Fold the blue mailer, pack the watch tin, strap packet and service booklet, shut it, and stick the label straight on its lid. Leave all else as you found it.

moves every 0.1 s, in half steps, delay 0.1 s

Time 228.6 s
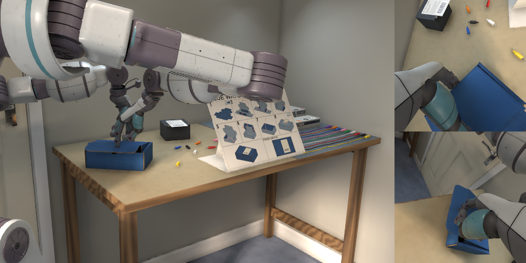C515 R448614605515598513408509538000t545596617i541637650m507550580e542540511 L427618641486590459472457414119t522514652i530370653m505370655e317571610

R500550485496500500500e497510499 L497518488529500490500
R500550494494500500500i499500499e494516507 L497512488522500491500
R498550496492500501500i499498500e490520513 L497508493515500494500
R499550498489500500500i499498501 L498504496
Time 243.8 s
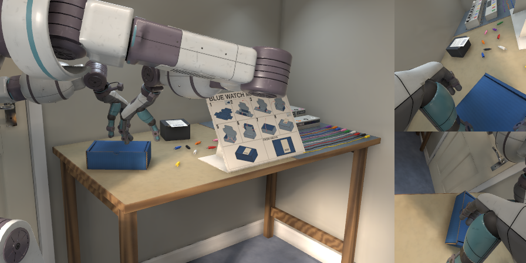C515 R454606612525593527405519523084t522506653i530614655m506608654e542536515 L422609645498600496462496408073t521489653i530396655m506395655e297567609

R531500565521468472500t500511500i500489500m500489500e491490536 L460488514499534498500t500490500i500511500m500511500
R533500564520466470500t500511500i500489500m500489500 L460488512499534498500t500491500i500511500m500511500
R533504564518466469500t500509500i500489500m500489500 L460492512501534497500t500491500i500511500m500511500
R534502566516466470500t500509500i500490500m500489500 L459490515501534497500t500491500i500511500m500511500
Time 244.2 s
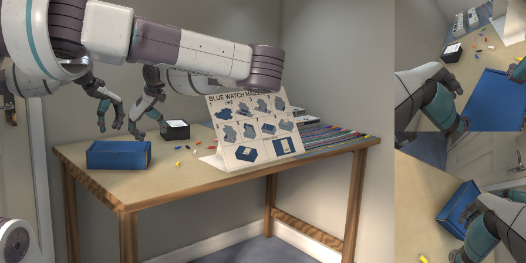C515 R462606629535579550409540501054t522521653i530598655m506592654e540535522 L412606648498600498437497422044t521476653i529412655m506411655e284562607

R534500566516466470500t500509500i500489500m500495500 L457490516499534498500t500490500i500511500m500511500
R534502566513466469500t500509500i500489500m500496500 L459488515499534498500t500490500i500506500m500506500e449464493
R536502565512466467500t500501500i500498500 L459488515499534498500t500497500i500501500m500501500e454464493
R534500568512466467500i500499500m499500500 L459490517499534498500t500497499i500504499m500503499e458468492
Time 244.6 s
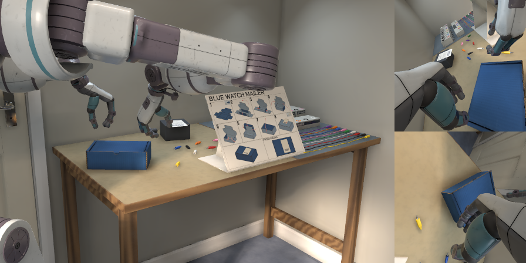C515 R469606642537567565420558485036t522530653i530587655m506585654e537534530 L405603651498600499421498439025t521466653i529421655m506421655e273554605

R536500567510466468500t500501500i500498500m500499500 L459490515499534498500t500499500i500502500m500502500
R536502567508466466500t500501500i500498500 L459490515501534497500t500496500m500502500
R536502567507466465500t500506499i500497499m500498499e484484539 L460490514501534497500t500498500i500501500
R534500568505466465500t500502500i500499500m500500501 L472494511499524498500t500499500i501500500
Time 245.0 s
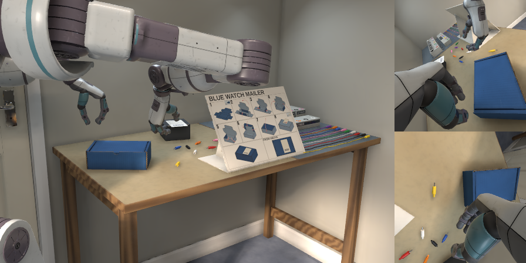C515 R477606659532551580447579471034t522530653i530585654m506584654e533532538 L395601655500600501407500464020t522463653i529423655m506422655e265549603

R537498569505466465500t500502500i500499500m500499500 L487496505t500499500i500499500
R537502569503466466500t500498500i500501500m500501500 Lt500498500i500499500
R535506570501466465500t499500500i501500500
R529510570500466463500
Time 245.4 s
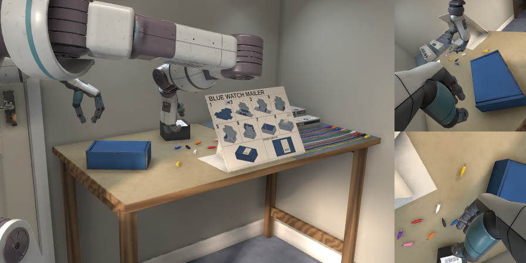C515 R484605673523543587473589463033t522531653i530585654m506584654e529529546 L393600655500600500405500468019t522462653i530423655m506422655e264548603

R518524570500466463500t500501500i500499500
R507536569500470468500
R495544562499474472500e454508556
R487552557499484481500
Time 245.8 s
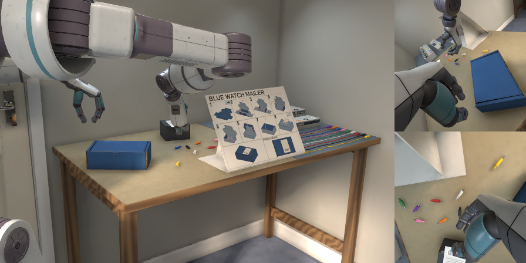C515 R487612690510539592509591460032t521531653i530584654m506585654e520530557 L393600655500600500405500468018t522461653i530423655m506422655e265548603

R483552554
R487542536
R493520514
hold
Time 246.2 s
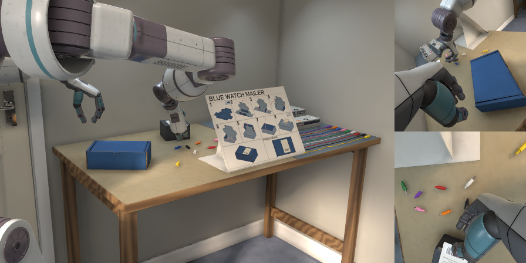C515 R484620698509539592514591460032t521531653i530584654m506585654e513534565 L393601656500600500405500468018t522461653i530423655m506422655e265548603

R498500496500500500500
hold
hold
hold
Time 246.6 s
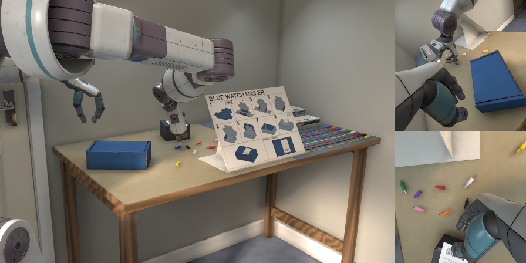C515 R484620698509539592514591460032t521531653i530584654m506585654e513534565 L393600655500600500405500468018t522461653i530423655m506422655e265548603

R498502501
hold
hold
R487508538
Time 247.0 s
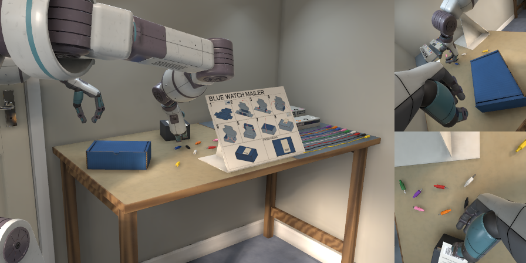C515 R484620698509539592513591460032t521531653i530584654m506585654e513535565 L393600655500600500405500468018t522461653i530423655m506422655e265548603

R476514573
R474512569
R485506543500502500500
R496500517
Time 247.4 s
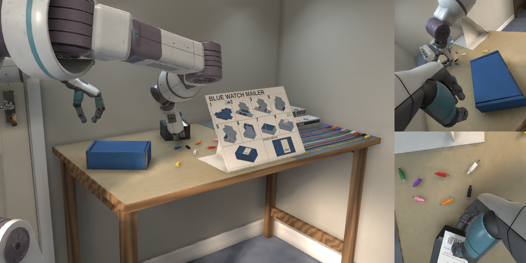C515 R480622711509539592513591460032t521532653i530584654m506585654e501538574 L393601656500600500405500468018t522461653i530423655m506422655e265548603

hold
hold
hold
Rt500501500m500499500 L499502503
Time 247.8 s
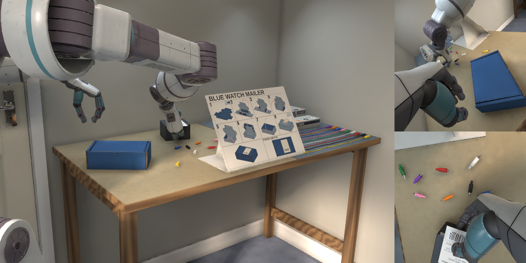C515 R480622711510539592513591460032t521532653i530584654m506585654e501538574 L393600655500600500405500468018t522461653i530423655m506422655e265548603

Rt500504500i500496500m500496500
Rt500504500
Rt500504500i500496500m500496500
Rt500504500i500496500m500496500
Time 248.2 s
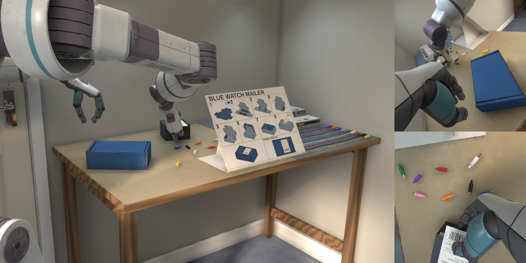C515 R480622711510539592513591460025t521535653i530581654m506581654e501538574 L393600656500600500405500468018t522461653i530423655m506422655e265548603

Ri500496500m500496500
Rt500503500i500496500m500496500
Rt500504500i500496500m500496500
Ri500496500m500496500
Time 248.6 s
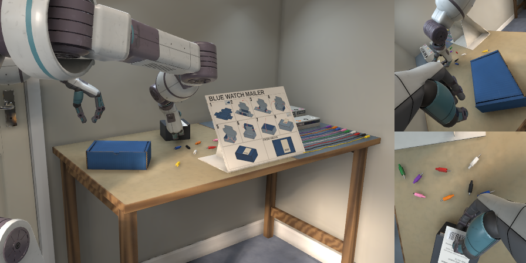C515 R480622711510539592513591460017t522539653i530576654m506576654e501538574 L393600655500600500405500468018t522461653i530423655m506422655e265548603

R500500500t500504500i500496500m500496500
Rt500504500i500496500m500495500
Rt500504500i500495500m500495500
Rt500504500i500495500m500495500
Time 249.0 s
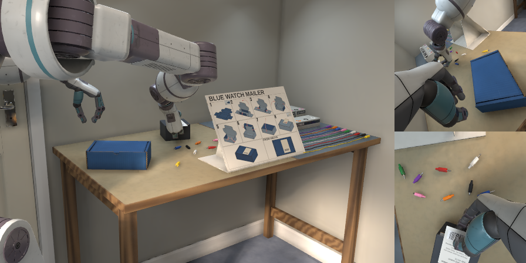C515 R480622711510539592513591460006t522544653i530570655m506570654e501538574 L393600655500600500405500468018t522461653i530423655m506422655e265548603

Rt500499500i500495500m500495500
Rt500501500i500499500m500499500
Rt500504499i500499499m500499499
Rt500507498i500498498
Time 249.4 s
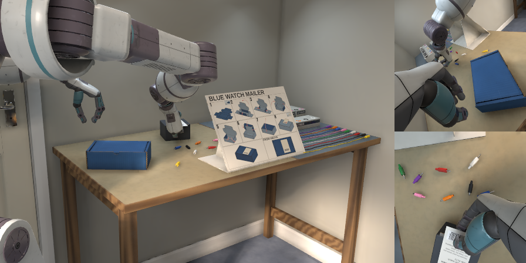C515 R480622711510539592513591460002t522545653i530567654m506568655e501538574 L393600655500600500405500468018t522461653i530423655m506422655e265548603

Rt500507498i500497499m500498499
hold
Rm500497499
Rt500504499
Ri500499499m500498499
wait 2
Ri500498500
Rt500505499
hold
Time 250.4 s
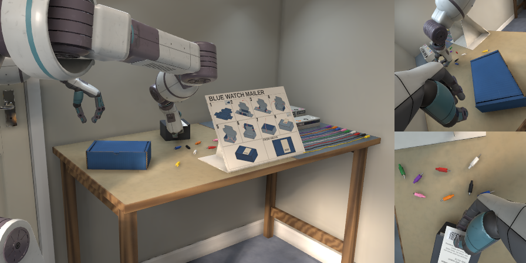C515 R480622711510539592513591460000t522546653i530567654m506567654e501538574 L393600655500600500405500468018t522461653i530423655m506422655e265548603

Rt500504499
Rt500503499i500498499
hold
R500500500
R500490500t500504499
R500478500
R499464498
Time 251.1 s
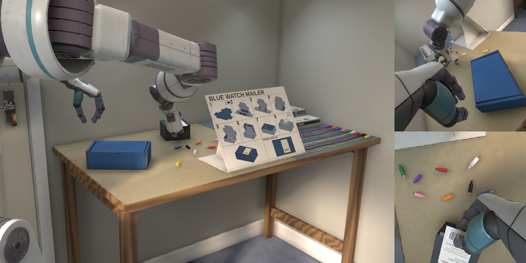C515 R480621711510539592513591460000t522547653i530566654m505568654e502537574 L393601655500600500405500468018t522461653i530423655m506422655e265548603

R501454497m501496498
R502442495t500503499m501493497
R503434490t500503499i500498499e522460491
R500416470m501485494e539452480
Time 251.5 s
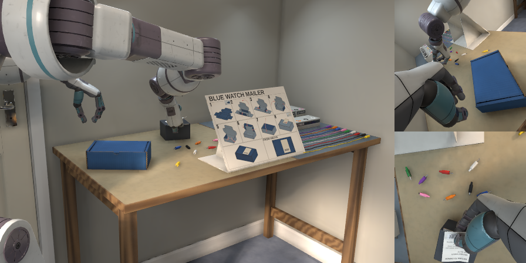C515 R480609710510539592513591460000t522549652i530566654m506571655e506531572 L393600656500600500405500468018t522461653i530423655m506422655e265548603

R494420444500502500500m500496499e549456467
R473458424498506501500t500503499m500500501e543474467
R451484417498510501500e531488474
R436498414500512500500e520498481
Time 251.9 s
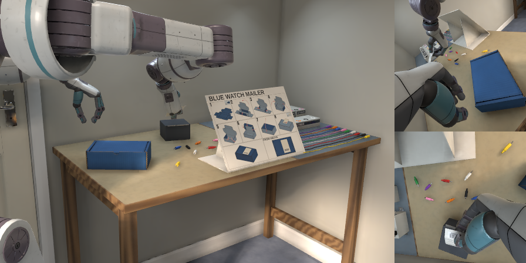C515 R476598697513539591512591460000t522549652i530566654m506569655e515524566 L393600655500600500405500468018t522461653i530423655m506422655e265548603

R434500413500512500500e515500485
R433498411500512500500
R434500408498512501500
R435502410498512501500
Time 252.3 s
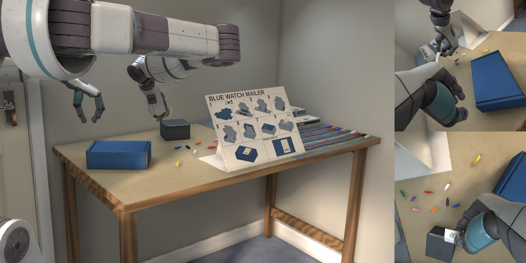C515 R463597678521538590508591459000t522549652i530566654m506569656e517524563 L393600655500600500405500468018t522461653i530423655m506422655e265548603

R434502413500512500500
R434502413500514500500
R434500413498514501500e486506514
R433500411497512499500
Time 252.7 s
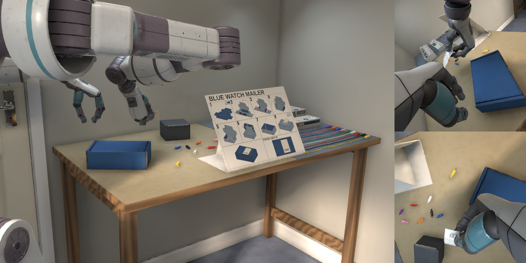C515 R447596657530539587504591459000t522549652i530566654m506569656e516526564 L393600655500600500405500468018t522461653i530423655m506422655e265548603

R433502411499512498500
R436510412500510500500
R436522414498508501500
R440540417498506501500
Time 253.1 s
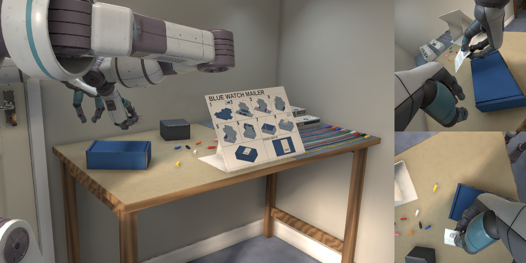C515 R436597640535539585501591458000t522549652i530566654m506569656e511531568 L393600655500600500405500468018t522461653i530423655m506422655e265548603

R446548427
R467536455
R489512485t500502500
R499500498500500500500
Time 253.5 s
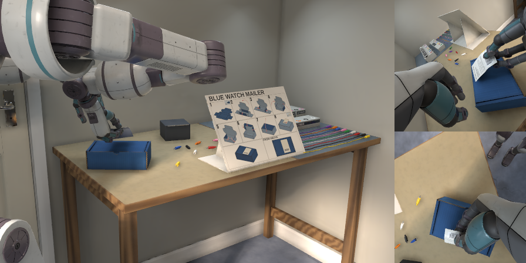C515 R426605628537539585501591458000t522549652i530566654m506569656e507537570 L393600655500600500405500468018t522461653i530423655m506422655e265548603

hold
Rt501502499i500499500
R498498501499500507500
R496496502499502513500
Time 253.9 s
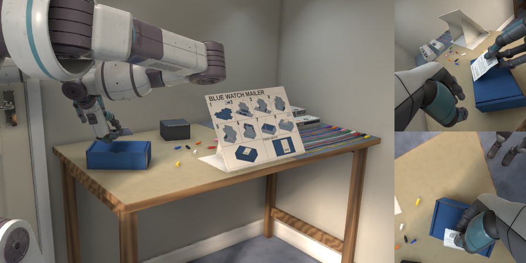C515 R426605628536539585500591458000t522549653i530566654m506569656e507537569 L393600655500600500405500468018t522461653i530423655m506422655e265548603

R496496502500504515500
R496498500500502515500
R498498501500500511500
hold
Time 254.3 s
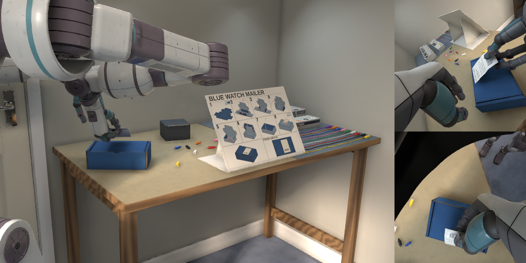C515 R425604628533543584489590458000t522549652i530566654m506569656e510538566 L393600655500600500405500468018t522461653i530423655m506422655e265548603

R500500500
hold
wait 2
R502500499
hold
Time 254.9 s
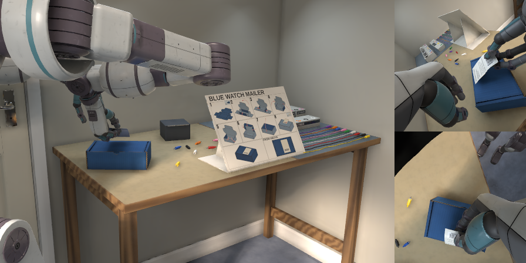C515 R425604628533543584489590458000t522549652i530566654m506569656e511538566 L393600655500600500405500468018t522461653i530423655m506422655e265548603

hold
hold
R497512499501506497500
R495524498500510496500
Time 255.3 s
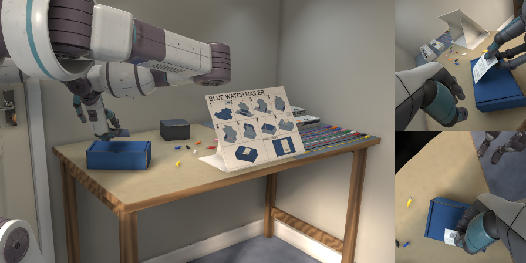C515 R425606628536543583489590458000t522549652i530566654m506569656e510538566 L393600655500600500405500468018t522461653i530423655m506422655e265548603

R496528495
R498524494e494508502
R501524493e497506499
R501524491
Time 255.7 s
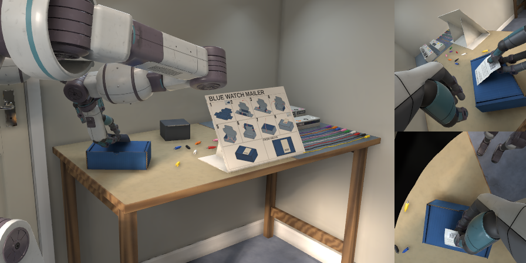C515 R425610627538543582489590459000t522549652i530566654m506569656e508541567 L393600655500600500405500468018t522461653i530423655m506422655e265548603

R501524491
R500522494
R499514498
Ri499497499
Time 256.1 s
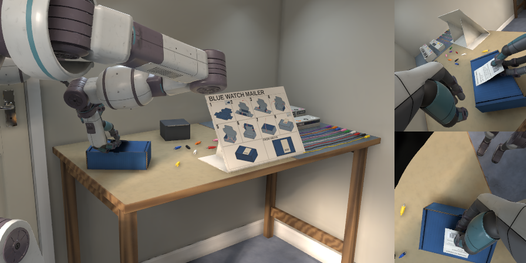C515 R425615625537543582489590458000t522548652i530566654m506566655e508543566 L393600655500600500405500468018t522461653i530423655m506422655e265548603

hold
hold
Rt500504499i500496499m500503501 L540508486500516500500
Rt500505499 L578516470500530500500
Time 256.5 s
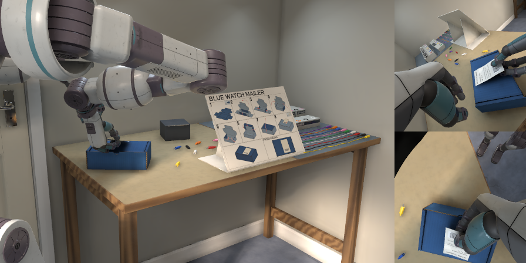C515 R425615625537543582489590458000t522548653i529565654m506566655e508543566 L398601653500600500403500475018t522461653i530423655m506423655e267549604

Rt500506499 L598524466500532500500e580520536
Ri500496498 L598526470500526500500e581518534
L596532476500516500500
Ri500495498 L587540481
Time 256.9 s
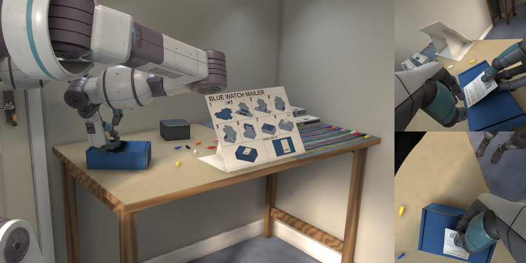C515 R425615625537543582488590458000t522549653i530566654m506566655e508544566 L417607648500600500400500491018t522461653i530423655m506423655e284554611

L563542489
L534540494
L514534497
L504526498
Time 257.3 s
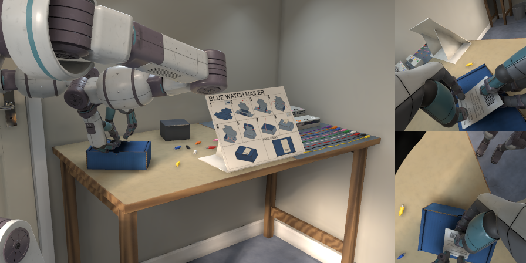C515 R425615625537543582488590458000t522548653i530565654m506566655e508544566 L426615646500600500400500491018t522461653i530423655m506423655e293560612

L500522500
L498520501
L498514501
hold
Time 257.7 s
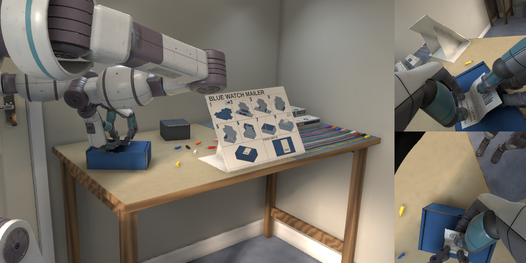C515 R425614625537543582488590458000t521548653i530565654m506567655e508543566 L426618646500600500400500491018t522461653i530423655m506423654e293561611

hold
R503502501t500503499i500498499m500501500 Lt499501500
R503500501t500501500i500501500m500501500
R503498501t500499500
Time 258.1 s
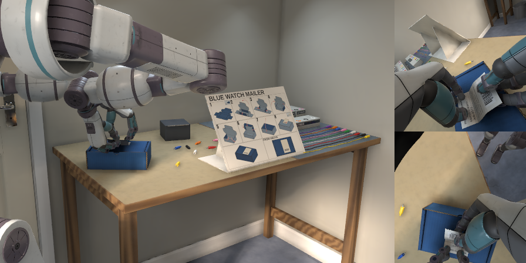C515 R425614625537543582488590458000t521548653i530565654m506567655e508543566 L426618646500600500400500491018t522461653i530423654m506423654e293561611

R501496502i500501500m500501500 L498512501
R501494502t500499500i500501500m500502500
R500492500t500498500i500502500 Lt498500501
Rt500495500i500506500m500505499
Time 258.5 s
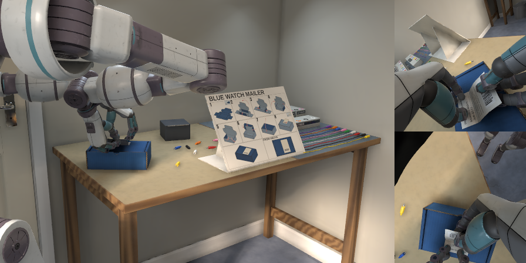C515 R425614625537543582489590458002t521547653i530567654m506571656e508543567 L427618646500600500400500491018t522461653i530423654m506423654e293561611

R503494501t500491500i500511500m500509498
Rt500489500i500512500m500510497
R500498496t500488500i500512501m500513498 Lt498501500
R500504478t500493500m500513498
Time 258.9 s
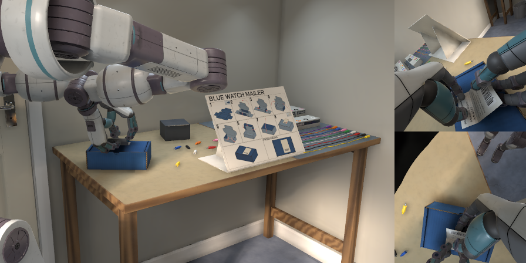C515 R425612626538543582488590459024t521535653i530580654m506580654e508542567 L426618646500600500400500491018t522461654i530423654m506423654e293561611

R500506457m500512499
R503506434m500511499 Lt497501500
R515500427 L498510501
R544486439m500506502 L496498502t497502500
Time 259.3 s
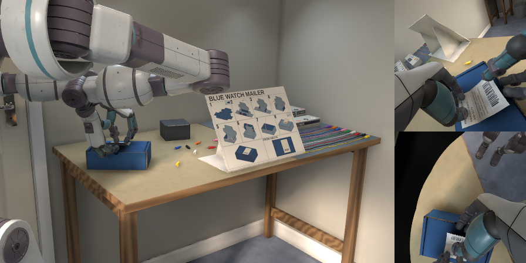C515 R426612614537543582488590458035t521532653i530584655m506591653e512544563 L426618645500600500400500490018t522461653i530423654m506423655e293561611

R574470454m500496502 L495486498t497502500
R590464465m500493501 L496482491
R592464471 L497492482t501500500e491490499
R592462488 L498516484t502499500
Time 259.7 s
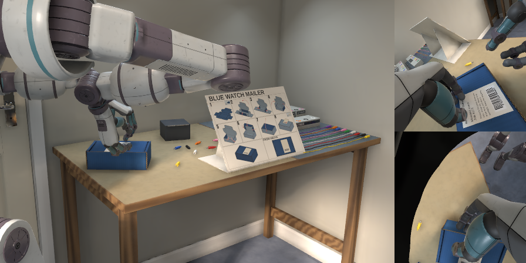C515 R444605606537543583489590459032t521532653i530584655m506586654e527536547 L426615644500600500400500491019t519462653i530423654m506422655e291560611

R591462506e559444422 L499528492
R591462521m500499500 L501524497
R589462528 L501512502
R590462530
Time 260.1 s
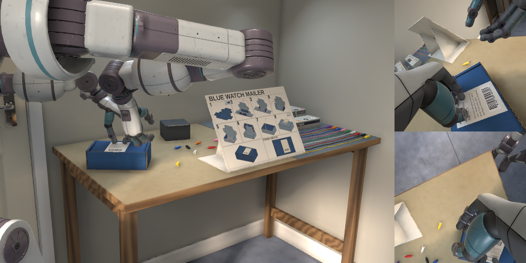C515 R463596609537543582489590458032t521532653i530584655m506584654e539525529 L425618643500600500400500491019t521462653i530423654m506423654e291560611

R585462528 L500512500
R553476517
R518494506
Lt500498499
